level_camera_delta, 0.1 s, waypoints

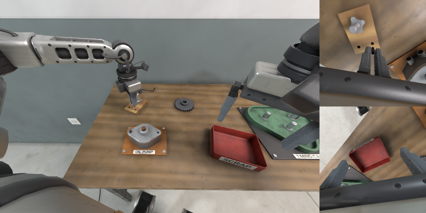R 195 193 135, 0 100 0, -83 -1 55, 110. L -115 324 364, 0 100 0, 57 0 -82, 9. Base. Head 19 44. Camera 1210, 0 70 72, 100 0 0

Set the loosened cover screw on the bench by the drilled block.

R500499500500500501500 L500518500500527500491 B500500500 E498499
